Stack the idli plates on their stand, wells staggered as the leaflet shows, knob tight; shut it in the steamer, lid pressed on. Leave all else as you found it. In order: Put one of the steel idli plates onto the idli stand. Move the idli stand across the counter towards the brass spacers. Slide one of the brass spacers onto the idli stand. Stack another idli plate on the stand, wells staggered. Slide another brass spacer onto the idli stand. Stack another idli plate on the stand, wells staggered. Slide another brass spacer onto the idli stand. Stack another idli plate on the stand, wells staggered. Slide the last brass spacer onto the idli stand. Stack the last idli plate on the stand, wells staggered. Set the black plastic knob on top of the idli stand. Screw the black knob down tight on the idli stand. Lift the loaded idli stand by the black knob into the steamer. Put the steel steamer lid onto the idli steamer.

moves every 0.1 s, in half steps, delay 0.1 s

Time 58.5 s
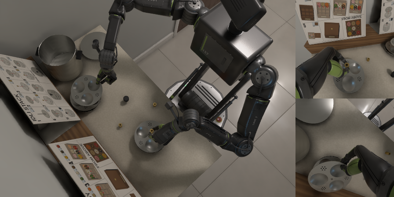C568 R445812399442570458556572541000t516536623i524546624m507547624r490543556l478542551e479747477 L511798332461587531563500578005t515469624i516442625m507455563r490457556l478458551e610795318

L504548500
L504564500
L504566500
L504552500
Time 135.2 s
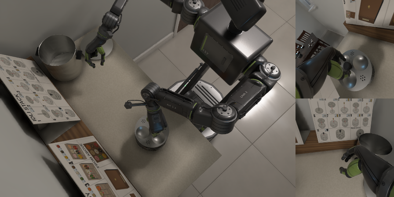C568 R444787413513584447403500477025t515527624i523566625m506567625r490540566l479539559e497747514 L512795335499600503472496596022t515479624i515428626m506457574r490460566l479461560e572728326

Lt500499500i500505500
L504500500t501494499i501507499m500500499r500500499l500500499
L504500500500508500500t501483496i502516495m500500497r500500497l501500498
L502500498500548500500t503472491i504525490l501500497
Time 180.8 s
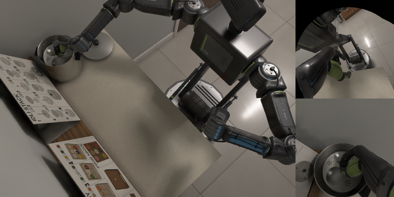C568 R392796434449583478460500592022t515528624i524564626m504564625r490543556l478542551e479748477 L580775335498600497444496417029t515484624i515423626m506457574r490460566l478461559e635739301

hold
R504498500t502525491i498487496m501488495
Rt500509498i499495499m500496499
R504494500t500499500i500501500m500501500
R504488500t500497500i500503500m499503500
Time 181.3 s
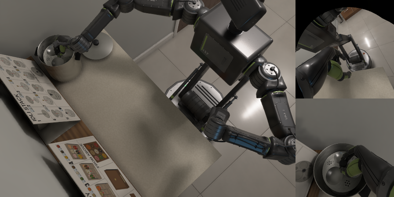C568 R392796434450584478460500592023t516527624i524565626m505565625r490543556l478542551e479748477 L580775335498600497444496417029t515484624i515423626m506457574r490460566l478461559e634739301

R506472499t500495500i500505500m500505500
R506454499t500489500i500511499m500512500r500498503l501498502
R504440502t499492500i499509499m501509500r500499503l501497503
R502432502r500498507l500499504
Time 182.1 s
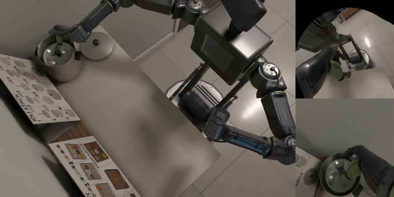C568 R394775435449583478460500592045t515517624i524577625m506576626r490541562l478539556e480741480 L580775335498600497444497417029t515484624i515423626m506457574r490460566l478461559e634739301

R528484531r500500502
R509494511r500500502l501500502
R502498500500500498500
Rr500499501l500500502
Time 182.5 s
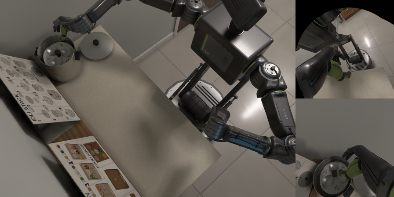C568 R399770442449583478460499592044t515518624i524576625m506576626r490541564l478539557e482740488 L580775335498600497444496417029t515484624i515423626m506457574r490460566l478461559e634739301

Rr500499501l500500501
hold
hold
hold
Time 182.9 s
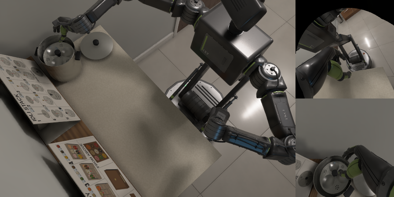C568 R399770441450584478460500592044t515518624i524576625m506576626r490540566l479539559e482740487 L580775335498600497444497417029t515484624i515423626m506457574r490460566l478461559e634739301

R504496500
hold
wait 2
Rt500499500i499501500m500499499
Rt500493501i498509501m499490495
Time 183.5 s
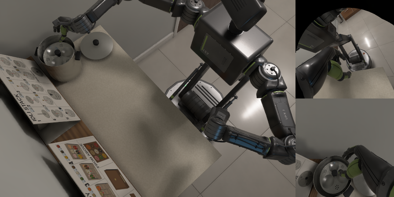C568 R399770441450584478460500592044t515518624i524576625m506576626r490540566l479539559e482740487 L580775335498600497444496417029t515484624i515423626m506457574r490460566l478461559e634739301

Rt500482501i496518501m498477480
Rt500476500i493525499m499470462
Rt500477498i494518498m501479457
Ri495511497m501491470
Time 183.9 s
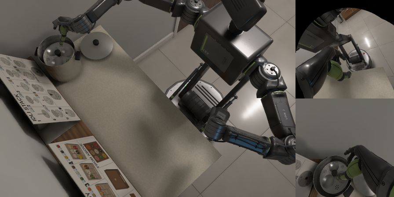C568 R399770441450584478460500592057t515502626i520594627m505553605r490540566l479539559e482740488 L580775335498600497444496417029t515484624i515423626m506457574r490460566l478461559e634739301

Rm501499488
Rm500499496
hold
R506496503t500511501i500488501
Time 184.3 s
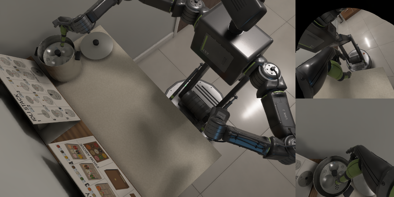C568 R399770441450584478460500592071t515488623i515605624m506544576r490540566l479539559e482740488 L580775335498600497444496417029t515484624i515423626m506457574r490460566l478461559e634739301

R524488519498502502500t500516501i500482501m500500499
R547480537i500484501
R571486558498504504500t500511500i500486500
R587498572498506504500i500493500
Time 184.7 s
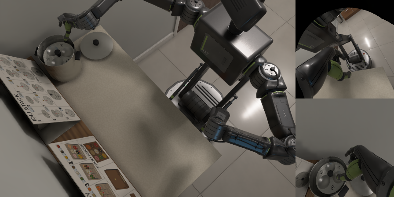C568 R406767447448583478461500592047t515503624i515588625m506543574r490540566l479539559e484740494 L580775335498600497444497417029t515484624i515423626m506457574r490460566l478461559e634739301

R587516572498506504500t500507500i500494500
R576534563498506504500t500505500
R560562549498506504500t500504500
R547586537498506502500i500497500
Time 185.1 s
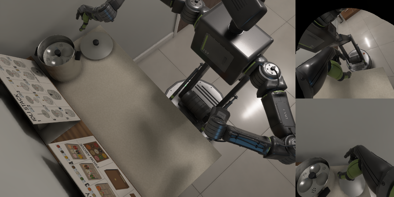C568 R423772462443580480466499594036t515511624i515580625m506543574r490540566l479539559e495745512 L580775335498600497444496417029t515484624i515423626m506457574r490460566l478461559e634739301

R536602530498506502500t501509499i501490499m500500498r500501498l500500499
R531610524498504504500t500503500i500496500m500500499r499500500l501500500
R531612524498504504500t500499500i500503500m500500501
R531606524498506504500t499496501m500500501r500500501l500500501
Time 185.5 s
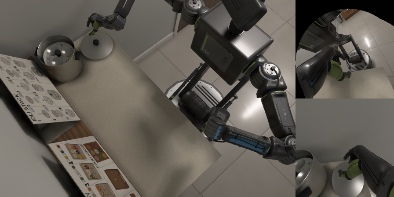C568 R430796468440578481469500595027t515516624i516574625m506543573r490540565l479539559e501748519 L580775335498600497444497417029t515484624i515423626m506457574r490460566l478461559e634739301

R524584519t500498500
R518558512498502502500
R511528507
hold
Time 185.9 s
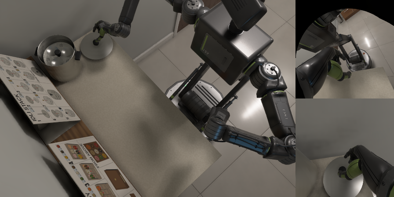C568 R434813472438576482472500596033t515514624i515580625m506543574r490540566l478539560e501750519 L580775335498600497444496417029t515484624i515423626m506457574r490460566l478461559e634739301

hold
R502496500
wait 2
R500498498
hold
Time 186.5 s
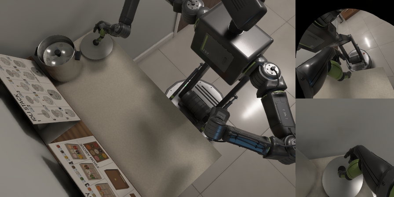C568 R434813472438576482472500596033t515514624i515580625m506543574r490540566l478539560e501750519 L580775335498600497444496417029t515484624i515423626m506457574r490460566l478461559e634739301

hold
R502498498
R499504492
R496512484
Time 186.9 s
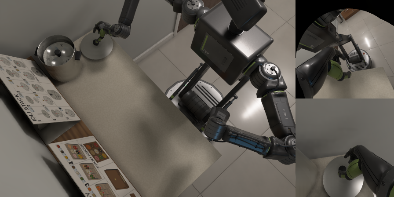C568 R433814471438576482472500596033t515514624i515580625m506543574r490540566l478539560e500750518 L580775335498600497444496417029t515484624i515423626m506457574r490460566l478461559e634739301

R499520488
R502526496
R502532502
R502532502
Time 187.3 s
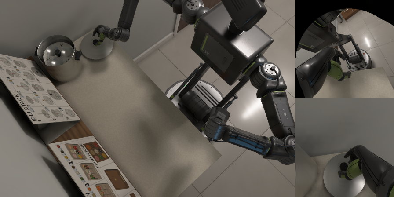C568 R433818469438577482472500596033t515514624i515580625m506543574r490540566l478539560e498751515 L580775335498600497444497417029t515484624i515423626m506457574r490460566l478461559e634739301

R504518502
hold
R504498500502500500500
hold
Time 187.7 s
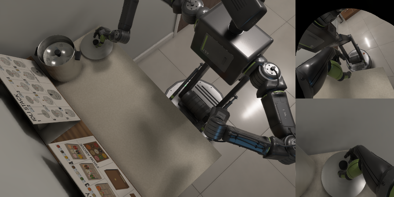C568 R433823469438577482472500596033t515514624i515580625m506543574r490540566l478539560e497752514 L580775335498600497444496417029t515484624i515423626m506457574r490460566l478461559e634739301

hold
R500502502t500506500i500496500
R500506502
R502504500i500496500
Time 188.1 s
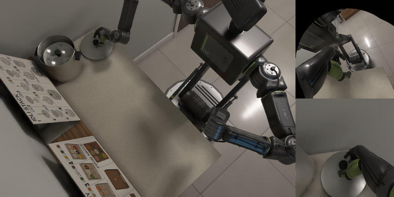C568 R433824469438577482472500596030t515516624i515578625m506543574r490540566l478539560e496752514 L580775335498600497444496417029t515484624i515423626m506457574r490460566l478461559e634739301

Rt500504500i500496500
Rt500503500i500496500
Rt500503500i500496500
Rt500504500i500496500
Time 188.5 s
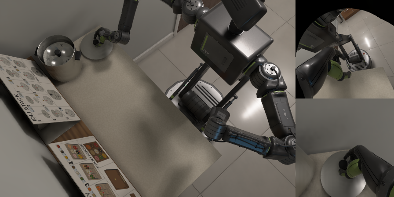C568 R433824469438577482472500596023t515521624i515573625m506543574r490540566l478539560e496753513 L580775335498600497444496417029t515484624i515423626m506457574r490460566l478461559e634739301

Rt500504500
Rt500501500i500496500
Rt500499500
Ri500496500
Rt500507499i500495499
Rt502521495i502483495m500500497r500500497l501500498
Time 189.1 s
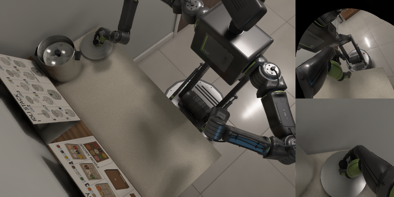C568 R433824469438577482472500596019t515522624i516569625m506543574r490540566l478539560e496753513 L580775335498600497444496417029t515484624i515423626m506457574r490460566l478461559e634739301

Rt503532489i504472489
Rt503533488i504470488m500500497r500500497l501500497
Rt504533488i505469487m500500497r500500497l501500497
R504492502t503532488m500500497r500500497
R511466507i496468486m500500497r500500497l500500498
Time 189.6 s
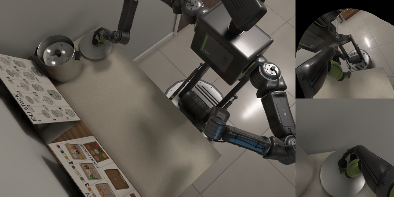C568 R433824469438577482472500596014t516526624i524568626m506543570r490540563l479539557e496753513 L580775335498600497444497417029t515484624i515423626m506457574r490460566l478461559e634739301

R513432510500498502500t505532488i504468487m500500497r500500497l500500498
R513400510498484500500
R511380509498470500500m500500497r500501497l500501498
R507372507498458500500
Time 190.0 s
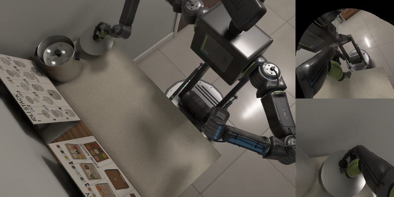C568 R434811471439577479467500595015t514526624i518568625m506543567r490540559l479539554e503749521 L580775335498600497444497417029t515484624i515423626m506457574r490460566l478461559e634739301

R498372502498448498500
R492378497500446498500t507532488m500501498r499501499l500501498e572500544
R482390488500450500500e541510523
R456426469498458502500
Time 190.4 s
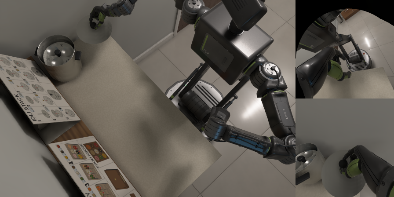C568 R435784471451577459436501577015t514526624i518568625m506544564r490541557l479541552e520747533 L580775335498600497444496417029t515484624i515423626m506457574r490460566l478461559e634739301

R427464446500466502500m500501499r500501499l500501499
R407490431500474502500
R398502424500478502500
R398506422500478502500
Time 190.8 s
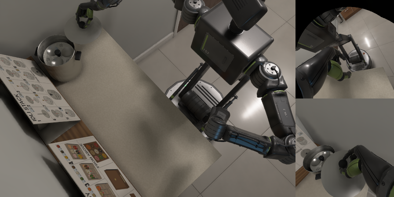C568 R421774461463576447418500557016t515526624i518568625m506545563r490542556l478542551e511747528 L580775335498600497444496417029t515484624i515423626m506457574r490460566l478461559e634739301

R400506419500478502500
R402504421502478502500
R404504425502480502500
R422502439500484502500
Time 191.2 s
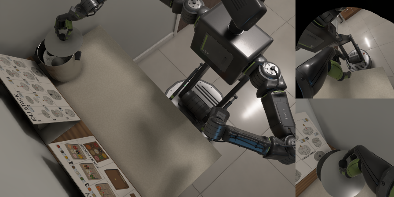C568 R398775443473577442409500542016t516526624i518568625m506545562r490542556l478542551e493747510 L580775335498600497444496417029t515484624i515423626m506457574r490460566l478461559e634739301

R444502454500490502500
R473500477500496502500
hold
hold
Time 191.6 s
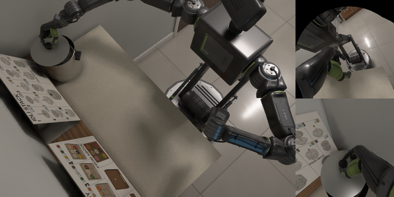C568 R385776433478576439406500534016t516526624i518568625m506545562r490542556l478542551e485748495 L580775335498600497444497417029t515484624i515423626m506457574r490460566l478461559e635739301

Rt506533487i503469487r500501500
hold
hold
R504498498
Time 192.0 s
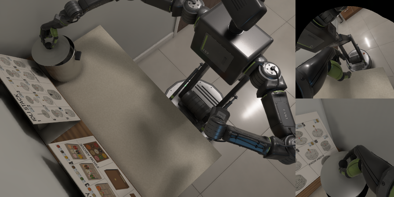C568 R385777433478576439406500534016t517525624i515567625m506545562r490543556l478542550e485748495 L580775335498600497444496417029t515484624i515423626m506457574r490460566l478461559e634739301

R504498498t502532488i506470488
R504496498
hold
Rt500532488
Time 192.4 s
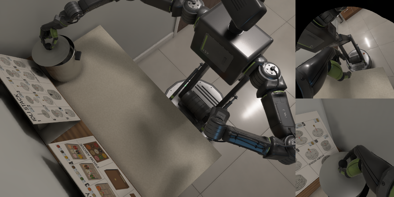C568 R385777432478576439406500534016t519526624i515567625m506545562r490543556l478542550e484748495 L580775335498600497444496417029t515484624i515423626m506457574r490460566l478461559e634739301

hold
R517498506502500504500
R538500514508500513500
R540502517510500515500
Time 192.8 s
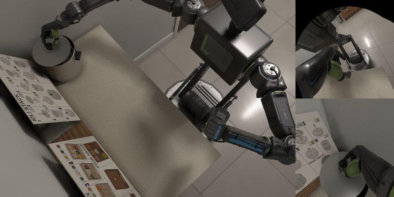C568 R387777433476577441406497534016t518526624i515567625m506545562r490543556l478542550e485748496 L580775335498600497444497417029t515484624i515423626m506457574r490460566l478461559e634739301

R523504509
R508506501t500532488i506469487
R502506496
R502506498
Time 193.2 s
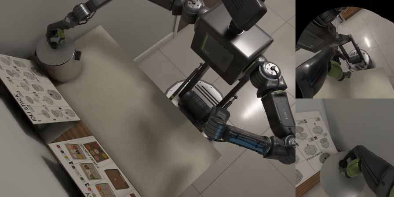C568 R391779435472577443406491534016t517526624i515568625m506545562r490543556l478542550e488749502 L580775335498600497444496417029t515484624i515423626m506457574r490460566l478461559e634739301

R504506500
R504508502
R504512503
R504516502
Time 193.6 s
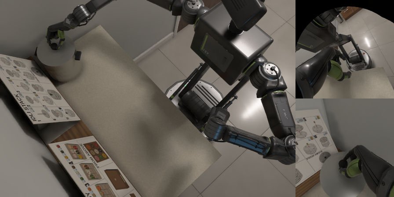C568 R391781435472577443406491534016t517526624i515568625m506545562r490543556l478542550e488749502 L580775335498600497444496417029t515484624i515423626m506457574r490460566l478461559e634739301

R502524502
R502530502502500500500t499532488
R502534502
R502536502t501532488i506469488
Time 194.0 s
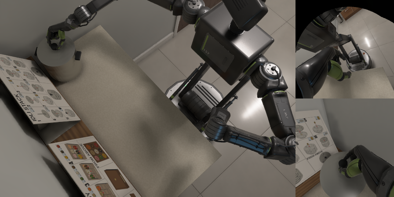C568 R391782435471576442406490534016t518526624i515568625m506545562r490543556l478542550e488750503 L581775335498600497444496417029t515484624i515423626m506457574r490460566l478461559e634739301

R502536502
R500536502
R500536502
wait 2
R502522500e496494497
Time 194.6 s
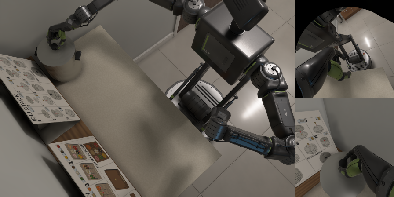C568 R391782435470575441406489533015t519527624i514569625m506545562r490543556l478542550e488750503 L581775335498600497444496417029t515484624i515423626m506457574r490460566l478461559e634739301

R502510500
R502500500
R502492500
hold
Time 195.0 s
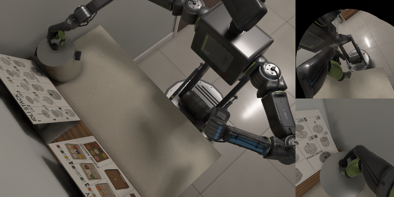C568 R391781435471577443406490533015t518527624i514569625m506545562r490543556l478542550e488749503 L580775335498600497444497417029t515484624i515423626m506457574r490460566l478461559e634739301

hold
R504494502
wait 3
R504492502
R504490503
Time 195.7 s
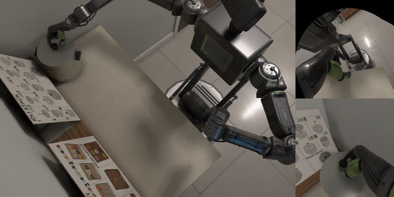C568 R391781435472577443406491534015t518527624i514569625m506545562r490543556l478542550e488748503 L580775335498600497444496417029t515484624i515423626m506457574r490460566l478461559e634739301

hold
Rt503532487
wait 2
R504496503t502523493i504477493
R504500503t500507499i501493499
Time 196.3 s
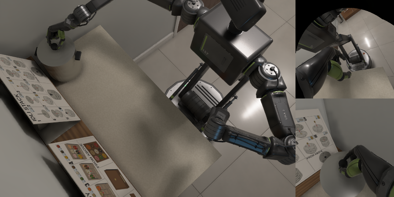C568 R391781435472577443406491534015t518527624i514569625m506545562r490543556l478542550e488748503 L580775335498600497444497417029t515484624i515423626m506457574r490460566l478461559e635739301

Rt500499500i500501500
R502498504t500497500i500503500
Rt499494500i500505500m500500501
R502496502t498480499i500518499m500499505r500500503l500499501
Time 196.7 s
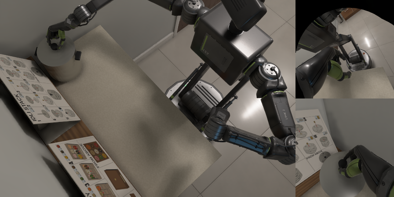C568 R391781435471577443406490534020t519524624i514572625m506545562r490543556l478542550e489749503 L580775335498600497444496417029t515484624i515423626m506457574r490460566l478461559e634739301

R502490500t497481500i500514500m500499506r500499504l501498505
R504480500t498488500i501509500m500500506r500496505l501497505
R509460505t498498500m500500506r500498506l501498506
R512444517m500500505r500500504
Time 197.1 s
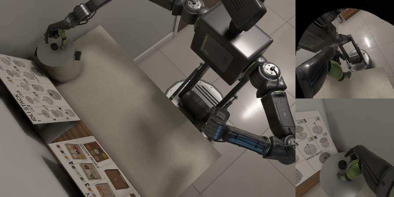C568 R391779435472577443406490534044t516506624i515586625m506544568r490542560l479540554e489748503 L580775335498600497444496417029t515484624i515423626m506457574r490460566l478461559e634739301

R520440534m500499504r500501503l500500503
R528440545r500500502
R531444555l500500502
R531450555m500500501
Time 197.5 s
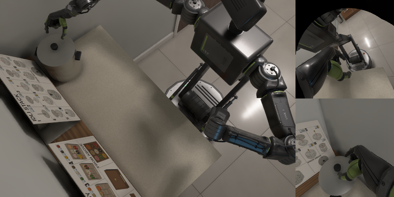C568 R396766444471577443407490534042t515508624i515586626m506544574r490541565l479539559e492746509 L580775335498600497444496417029t515484624i515423626m506457574r490460566l478461559e634739301

R526460545r500500501
R520472532
R512484515
hold
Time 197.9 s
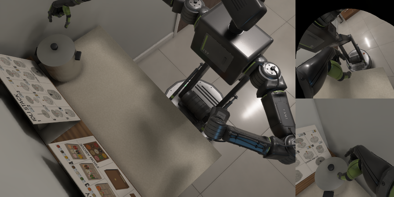C568 R400759453471577443407490534042t515508624i515586626m506544574r490541566l479539560e497746515 L580775335498600497444496417029t515484624i515423626m506457574r490460566l478461559e634739301

R502496500
hold
hold
hold
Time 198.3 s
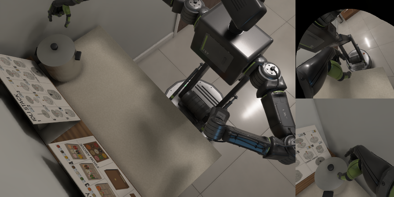C568 R400758453471577443406490534042t515508624i515586626m506544574r490541566l479539560e498746516 L580775335498600497444497417029t515484624i515423626m506457574r490460566l478461559e634739301

hold
hold
hold
hold
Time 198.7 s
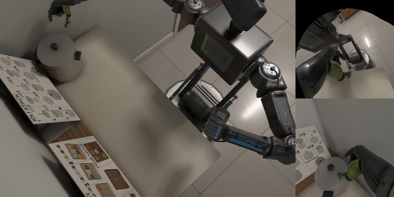C568 R400758453471577443406490534042t515508624i515586626m506544574r490541566l479539560e498746516 L580775335498600497444496417029t515484624i515423626m506457574r490460566l478461559e634739301

hold
hold
hold
hold
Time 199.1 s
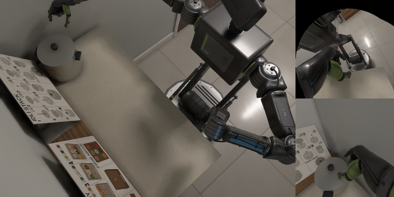C568 R400758453471577443406490534042t515508624i515586626m506544574r490541566l479539560e498746516 L580775335498600497444496417029t515484624i515423626m506457574r490460566l478461559e634739301

done
